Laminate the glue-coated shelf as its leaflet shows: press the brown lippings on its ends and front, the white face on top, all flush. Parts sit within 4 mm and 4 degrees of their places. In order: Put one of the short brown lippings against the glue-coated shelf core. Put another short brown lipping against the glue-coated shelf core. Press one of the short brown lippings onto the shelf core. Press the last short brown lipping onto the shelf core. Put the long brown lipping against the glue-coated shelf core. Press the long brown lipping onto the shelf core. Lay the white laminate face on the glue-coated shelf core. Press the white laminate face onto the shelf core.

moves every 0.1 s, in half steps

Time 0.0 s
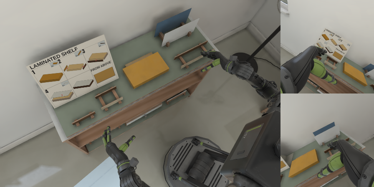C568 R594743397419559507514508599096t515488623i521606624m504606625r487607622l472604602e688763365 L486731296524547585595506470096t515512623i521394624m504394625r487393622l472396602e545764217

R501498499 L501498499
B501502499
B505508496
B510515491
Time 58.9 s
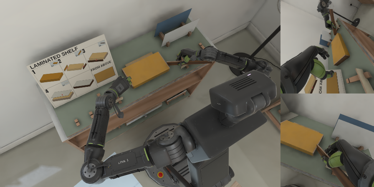C568 R572781417468593482451500587000t526540622i524558627m505544620r490543556l478541551e673746386 L485760368490584554422527443048t515485624i524421625m506422625r490460566l479461560e462723256

R508488510499498502500 L516490508491482487500t501482498i499508499m500508499r500500498l500500498
R508468510500496504500 L524488511487478481500t500496500i500505500m500504500r500501500l501500500
R504450506501492507500 L525486514486474478500t500497500r500500501l501500500
R499440502501490507500t496518492i496485494m500495496 L525486514486472478500t499501501i501504501m500504501r500500501l500500501
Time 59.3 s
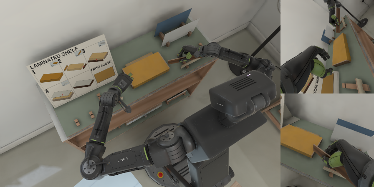C568 R572775419466592481448498586000t525540622i524557626m505546622r490543556l478541551e675742387 L489758370493589546435531430036t515477624i523427625m506426625r490460566l479461559e462724259

R493440497500490509500 L525488512484472477500t500496500i500502500m500502500
R475452482502486514500 L525486512484472477500t502478494i499511497m500510497r500500498l500500498
R454470466502482519500 L525488514484472477500t501493499i500505499m500504499r500500499l500500499
R441488455502482519500t498518492 L525486514486472478500t500505501i500499501m500500501r500500501l501500500
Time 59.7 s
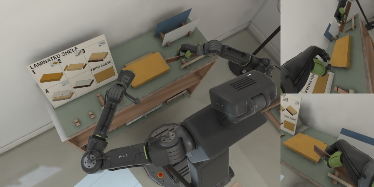C568 R565765414458588478439491579000t525541622i522557626m505545621r490543556l478541551e674741388 L496756373501595532459530414016t516465622i523435624m506433624r490460565l479461559e461726265

R436500453501484518500 L525488514486472478500r500500501l500500501
R434506452501484518500 L523488513486472478500i500497501
R434508452503482517500 L524488511484472477500
R435508450503482517500 L525488512484472477500e500506538
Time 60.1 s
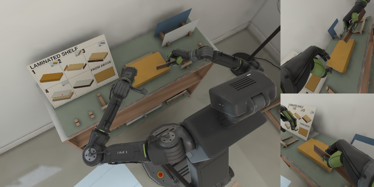C568 R550766404451583473431482570000t525541622i522556626m505545621r490543556l478541551e666750388 L501754376512597523483524405030t515476624i523431626m506430625r490460566l478461560e461730272

R437508451502484519500 L525488512484472477500
R436508453502484519500 L525488512486472478500
R436506453502484519500 L524488511486472478500
R440504457501484516500 L523488513486474478500
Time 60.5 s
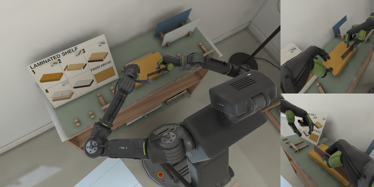C568 R537768395444577468426472562000t525541622i522556626m505545621r490543556l478541551e656758386 L506752378522596516504516401030t515476624i523431626m506430625r490460566l478461560e462731281

R448504460502486514500 L523488513486474478500
R462502472502490510500 L522490510487476481500
R478502481501494507500t499518492i498486495 L518492508490480484500
R491500491 L513492506492486490500
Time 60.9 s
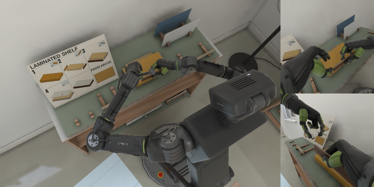C568 R528769388441572464424465555000t526541622i522557626m505545621r490543556l478541551e649762385 L510750381535593512524503403030t515476624i523431626m506430625r490460566l478461560e463733288

L510494502494490493500
Rt499518492i498484494m500494497
hold
L503498499500500500500
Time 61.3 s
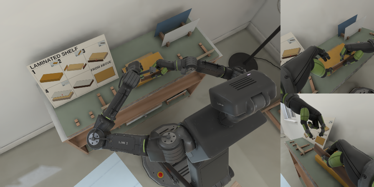C568 R528769388441572464424465555000t528542622i522556626m506543620r490543556l478541551e649762384 L511750381536592511527501404030t515476624i523431626m506430625r490460566l478461560e464733290

hold
hold
hold
L506506501489494499500
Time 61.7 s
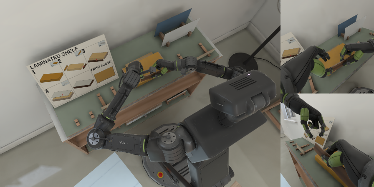C568 R528769388441572464424465555000t528542621i522555626m506543620r490543556l478541551e649762384 L511750381537593510528500404030t515476624i523431626m506430625r490460566l478461560e464733290

L510514502478486501500
L515520507472480503500
L515524507472480503500
Rt496518492i499486495 L513526501477484503500
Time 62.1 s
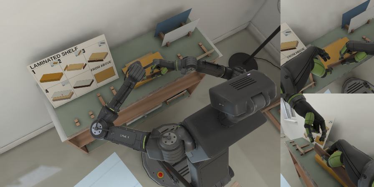C568 R528769388441572464424465555000t528542621i522555626m506543620r490543556l478541551e649762384 L514755382535593497540482410030t515476624i523431626m506430625r490460566l478461560e466734300

L508528497484490501500
L506532492491494500500
L502532490
L502518492
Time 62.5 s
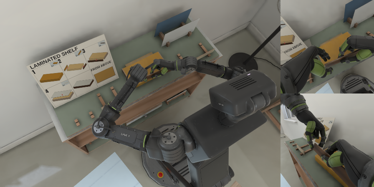C568 R528769388441572464424465555000t529542622i524555627m506543620r490543556l478541551e649762384 L515762381535593492544476413030t515476624i523431626m506430625r490460566l478461560e468736302

L502504496
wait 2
Lt500494500i500506500m500505500
hold
L501498498i500507500m500505500
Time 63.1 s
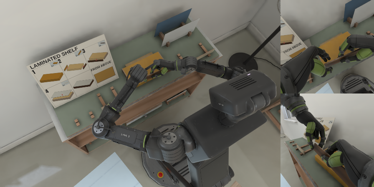C568 R528769388441572464424465555000t529542622i524555627m506543620r490543556l478541551e649762384 L515762381535593493544477413023t515472624i524435626m506434625r490460566l478461560e468736301

Lt500496500i500507500m500505500
Lt500496500i500507500m500505500
Rt494518492i497485494 Lt500496500i500507500m500505500
Lt500496500i500507499m500505500
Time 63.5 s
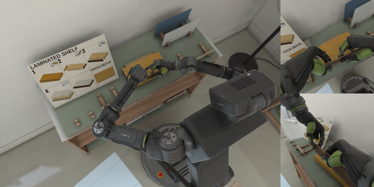C568 R528769388441572464424465555000t529542622i524555627m506543620r490543556l478541551e649762384 L515762381535593493544477413011t516467624i524443626m506440626r490460566l478461560e468736301

Lt499495500i500507499m500505500
Lt499495500i500503500m500505500
Lt500495500i500501500m500506500
Lt500500499m500505499
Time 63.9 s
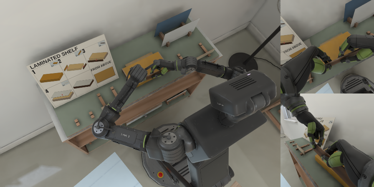C568 R528769388441572464424465555000t529542622i524555627m506543620r490543556l478541551e649762384 L515762381535593493544477413003t515464625i524446626m506446626r490460566l478461560e468736301

Lt501488496i498509497m500505497r500500499l501500499
Lt503475489i496515494m500509494r500500497l501500497
Lt504466483i495519491m499513491
Lm499512492r500500497
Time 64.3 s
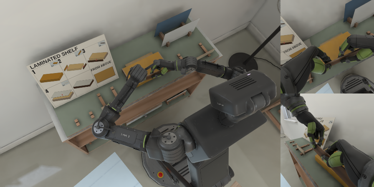C568 R528769388441572464424465555000t529542622i524555627m506543620r490543556l478541551e649762384 L515762381535593493544477413000t515462624i523447626m507448624r490460564l479461557e468736301

Lt504468484i495519491m498513492r500500497l501500497
Lm497513493
Lr500500497
R501498498 Lr500500497l500500498
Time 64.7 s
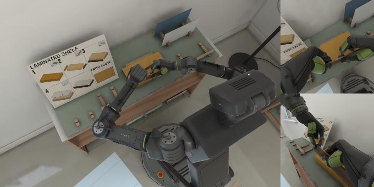C568 R528769388441572464424465555000t529542622i524555627m506543620r490543556l478541551e649762384 L514762381535593493544477413000t516462624i526448626m508448624r490460561l479461555e468736301

hold
hold
Li493518492r500499498l500499499
hold
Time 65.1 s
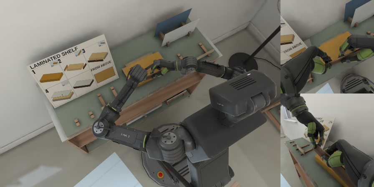C568 R528769388441572464424465555000t529542622i524555627m506543620r490543556l478541551e649762384 L514762381535593493544477413000t516462624i525448626m509448624r491460558l479460553e468736301

hold
Li495519491r499499499l500499499
hold
hold
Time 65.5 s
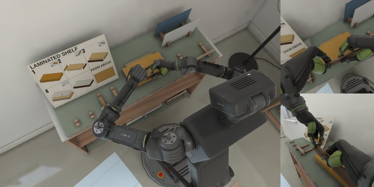C568 R528769388441572464424465555000t529542622i524555626m506543620r490543556l478541551e649762384 L515762381535593493544477413000t516462624i524448626m509448624r490459557l479459552e468736301

Lr500498499l500499499
hold
hold
Rt496510496i499493497m499499499
Rt499500500i500499500m500499500
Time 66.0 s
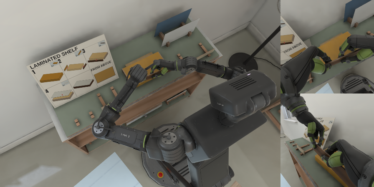C568 R528769388441572464424465555000t529541622i524555626m505543620r490543556l478541551e649762384 L515762381535593493544477413000t516462624i525448626m509448624r490457556l478458551e468736301

Rt500498500i500502500m501502500
Rt500496500i500504500m501504500
Rt496489501i499511499m502516502r500499502l500499502
Rt490480502i499514499m501523504r500496503l500499504
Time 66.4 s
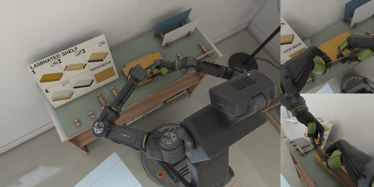C568 R528769388441572464424465555009t528533623i523562626m507552621r490542557l478541552e649762384 L515762381535593493544477413000t516462624i525448626m509448624r490457556l478458551e468736301

Rt487478502i500513499m500521504r500499505l500499503
Rt489487501i500506500m499513503r500499503l501499505 Lt505467484i494517492
Rt494499500m499506501r500501505
Rt498506500r500499505l501499504
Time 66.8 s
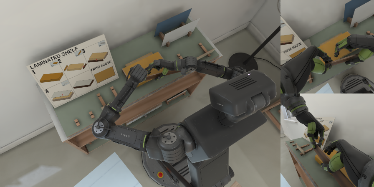C568 R528769388441572464424465555038t516517624i523571626m507570625r490541562l479539558e649762384 L515762381535593493544477413000t516462624i528449625m509448624r490457556l478458551e468736301

Rt499507500r500499505l500500502 Lt505467483i492515493
Rt499507500r500500502
Rr500500501l500500501
Rt499505500
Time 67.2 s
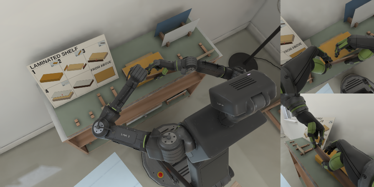C568 R528769388441572464424465555033t515523625i523571626m507570625r490540566l479539559e649762384 L515762381535593493544477413000t516462624i528450625m509448624r490457556l478458551e468736301

R504492500t499504500
R507480503
R510470507e507482519 Lt506466483
R512466508t498502499
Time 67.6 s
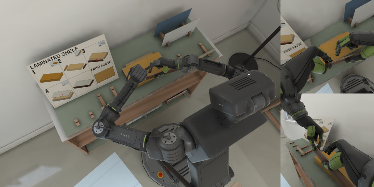C568 R529765389441572464424465555031t515524625i523571626m507570625r490540566l479539560e650760386 L515762381535593493544477413000t516462624i528449626m509448624r490457556l478458551e468736301

R516460509
R520448514t498501499
R527444528503504493500
R535452547509508484500t500499500
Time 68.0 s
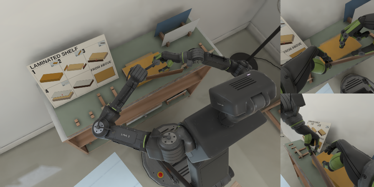C568 R533756393442574466424466556030t514525624i523571626m507570625r490540566l479539560e652754391 L515762381535593493544477413000t516462624i528450625m509447625r490457556l478458551e468736301

R541462565513512477500t501498500 Lt507466482m496514492
R542472572514514474500
R543478575518514471500
R542480577518516471500 Lt508466483i491516492m499512493
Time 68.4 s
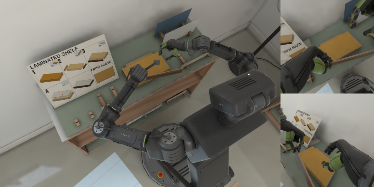C568 R544749411456588482425475561032t514523624i523571626m507570625r490540566l479539560e654744398 L515762381535593493544477413000t516462624i528449626m505447625r490457556l478458551e468736301

R540480576516516470500
R540482576516516470500
R540482576518516471500
R540480576518516471500 Lt507467483i492518491
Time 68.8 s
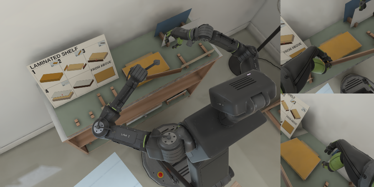C568 R552747427473596496428483567032t515523624i523571626m507570625r490540566l479539560e653735403 L515762381535593493544477413000t517461624i527448626m506447625r490457556l478458551e468736301

R540480576519516469500
R540482576517516468500
R540482576518516471500 Li494521489m499511494
R540482576518516471500
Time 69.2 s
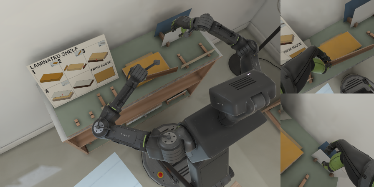C568 R563743447498599512434490574032t515523624i523571626m507570625r490540566l479539560e649727407 L515762381535593493544477413000t518461624i524447626m504448624r490457556l478458551e468736301

R538484575518516471500 Lt505468483i495522489m500510495
R538486575518516471500
R536496570518516471500 Lt504468484m502509496
R533510562518516471500
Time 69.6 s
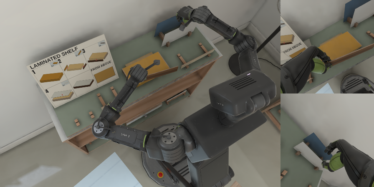C568 R572741463522595523442494581032t515523624i523571626m507570625r490540566l479539560e645722409 L515762381535593493544477413000t518461624i523446626m506448624r490457556l478458551e468736301

R526526549515514472500 Lt503469484m499510495
R518542533514512475500
R510546516513510482500
R505538504509506489500e492510498
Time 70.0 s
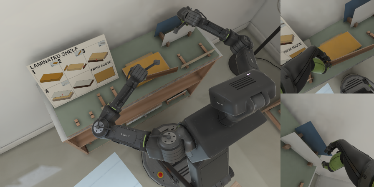C568 R576750470539587529448495585032t515523624i523571626m507570625r490540566l479539560e640723409 L515762381535593493544477413000t518461624i523446626m504448625r490457556l478458551e468736301

R503522499 Lt502469484
R502508496501502498500
hold
hold
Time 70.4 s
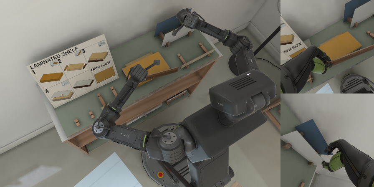C568 R576752470541587529449495586032t515523624i523571626m507570625r490540566l479539560e640724409 L515762381535593493544477413000t517461624i523446626m504448625r490457556l478458551e468736301

hold
L491510487512500499500t501470484i495522489
L479524475522500495500
L468536463529500494500
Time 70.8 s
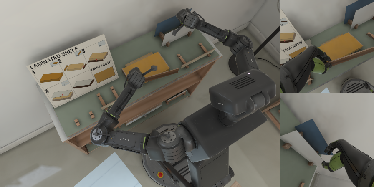C568 R576752470541587529449495586032t515523624i523571626m507570625r490540566l479539560e640724409 L513765379537593500543483412000t517461624i524447626m504448625r490457556l478458551e466738293

L464542459532498493500
L460550462535498492500
L459554465532500493500
L462552472527500495500t500469484i494520490
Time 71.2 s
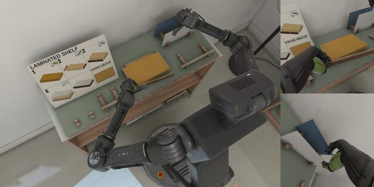C568 R576752470541587529449495586032t515523624i523571626m507570625r490540566l479539560e640724409 L504776372541588522543502410000t517461624i525447626m504447625r490457556l478458551e465739268

L465546480522500495500
L475536486517500497500
L484522491512500499500
L494508493
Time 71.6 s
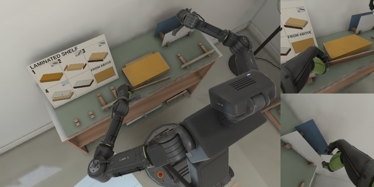C568 R576752470541587529449495586032t515523624i523571626m507570625r490540566l479539560e640724409 L498784369543584533544512411000t515461624i524447626m504447625r490457556l478458551e467737258

hold
L503498499
Lt500470485i495521490
L502498501501500498500
hold
